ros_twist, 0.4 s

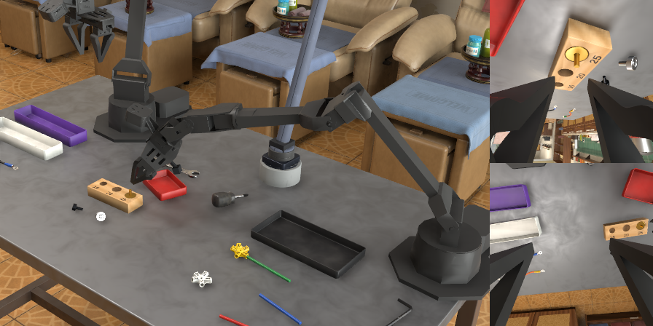R 272 -360 291, 0 -1 -100, 2 100 -1, 66. L 326 -150 76, 26 -58 -77, 92 39 2, 28. Camera 1241 920 869, -68 -56 -47, -65 76 4

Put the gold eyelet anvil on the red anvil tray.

right_twist: {linear: {x: 0.000, y: 0.000, z: 0.000}, angular: {x: 0.00, y: 0.00, z: 0.00}}
right_gripper: {position: 0.066}
left_twist: {linear: {x: 0.004, y: -0.002, z: -0.031}, angular: {x: -0.01, y: 0.02, z: 0.01}}
left_gripper: {position: 0.024}
